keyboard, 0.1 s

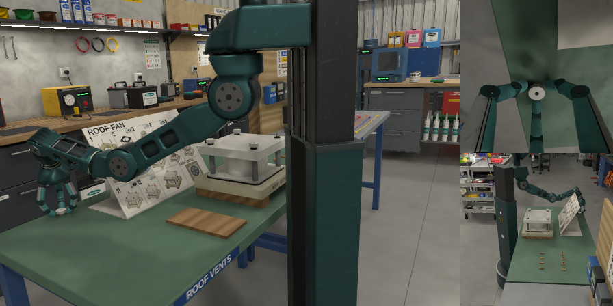R -558 416 997, 0 100 0, 37 0 -93, 35, tips 0 -26 152, 23 13 153, -22 13 153. Base. Camera 1233, -2 26 97, 100 6 0

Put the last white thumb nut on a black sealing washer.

> x11 thumb 0 2 -1 index -2 -2 -2 middle 2 -1 -2
